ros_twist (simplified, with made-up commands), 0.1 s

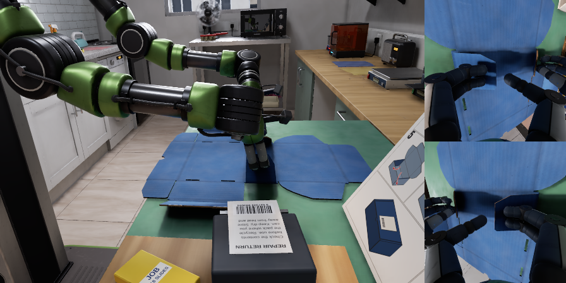R 673 -81 46, 20 48 -85, 10 -88 -47, 27, tips 0 -22 129, 12 21 130, -12 23 132. L 674 35 45, 19 -49 -85, -12 -87 47, 27, tips 0 23 129, 12 -21 131, -12 -22 132. Base. Camera 656 -733 351, -13 91 -38, 99 12 -5

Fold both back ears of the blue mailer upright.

right_twist: {linear: {x: -0.002, y: 0.028, z: -0.041}, angular: {x: 0.07, y: -0.11, z: 0.05}}
right_gripper: {position: 0.027}
right_thumb: {thumb_x: 0.000, thumb_y: 0.000, thumb_z: 0.000}
right_index: {index_x: 0.000, index_y: 0.000, index_z: 0.000}
right_middle: {middle_x: 0.000, middle_y: 0.000, middle_z: 0.000}
left_twist: {linear: {x: -0.002, y: -0.026, z: -0.036}, angular: {x: -0.12, y: -0.16, z: -0.01}}
left_gripper: {position: 0.028}
left_thumb: {thumb_x: 0.000, thumb_y: 0.000, thumb_z: 0.000}
left_index: {index_x: 0.000, index_y: 0.000, index_z: 0.000}
left_middle: {middle_x: 0.000, middle_y: 0.000, middle_z: 0.000}
cmd_vel: {linear: {x: 0.000, y: 0.000}, angular: {z: 0.00}}
